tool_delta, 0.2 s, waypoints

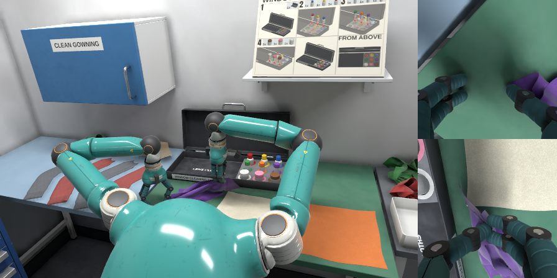R -3 607 964, 2 100 9, -34 9 -94, 0, tips 0 -4 142, 12 7 145, -12 6 144. L -252 680 948, -4 100 -3, 90 5 43, 49, tips 0 33 145, 12 -33 147, -12 -33 147. Base. Camera 698, -3 42 91, 100 8 0

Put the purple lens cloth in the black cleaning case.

R500500500500500500501t500513493i500488495m500491496 L501499491501500500501t500499500i500499500m500499500 B500500500
